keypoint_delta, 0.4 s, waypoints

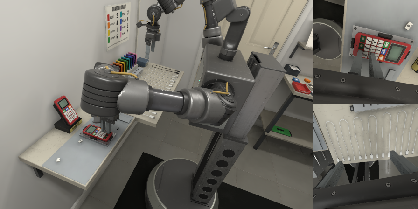R 12 368 992, 0 100 0, 23 0 97, 110. L -152 604 588, 0 100 1, -94 0 33, 17. Base. Camera 645, 8 59 80, 99 -14 0

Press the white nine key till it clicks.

R500500500 L490503504501500500501500499 B500500500
